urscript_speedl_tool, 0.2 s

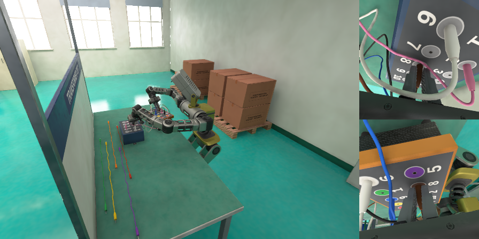R -196 713 1611, 44 78 -45, 72 0 70, 10. L -380 732 1347, -31 83 46, -82 0 -57, 10. Base. Camera 858, 1 46 89, 100 -2 0

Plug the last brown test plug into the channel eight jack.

speedl(in_tool([0.003, 0.000, 0.000, -0.01, 0.02, 0.01]), a=5) # right
rq_move(255) # right
speedl(in_tool([0.004, 0.005, 0.005, -0.01, 0.02, 0.00]), a=5) # left
rq_move(255) # left
set_base([0.000, 0.000, 0.00])
